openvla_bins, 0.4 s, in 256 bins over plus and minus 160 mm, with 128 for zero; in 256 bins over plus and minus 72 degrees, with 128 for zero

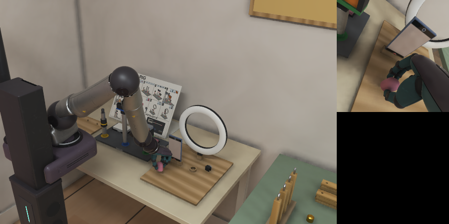R -38 247 1619, -2 88 47, 73 -31 61, 21, tips 16 26 124, 23 62 125, 6 62 125, -10 41 58, -22 40 53. Base. Camera 1781, 2 -88 -47

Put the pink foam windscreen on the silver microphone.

128 122 126 128 128 128 16 128 128 128 128 128 128 128 128 128 127 130 126 128 129 127 128 128 128
